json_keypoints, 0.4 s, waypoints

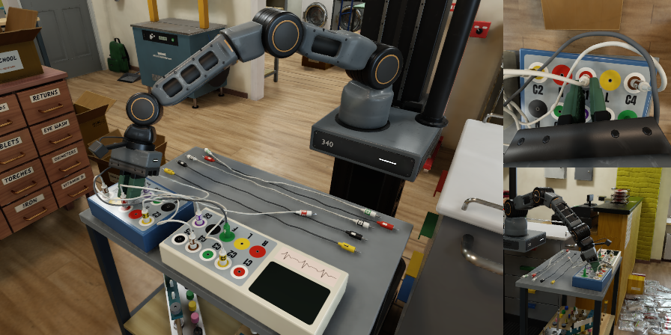R 669 -295 921, 47 7 -88, 25 -97 5, 11. Base. Camera 1004 283 1372, -69 -50 -53, -59 81 1
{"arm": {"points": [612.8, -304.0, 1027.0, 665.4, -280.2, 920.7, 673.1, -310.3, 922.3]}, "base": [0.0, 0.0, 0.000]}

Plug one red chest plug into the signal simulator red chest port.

{"arm": {"points": [613.9, -303.8, 999.3, 661.8, -280.4, 890.9, 668.5, -306.8, 891.6]}}
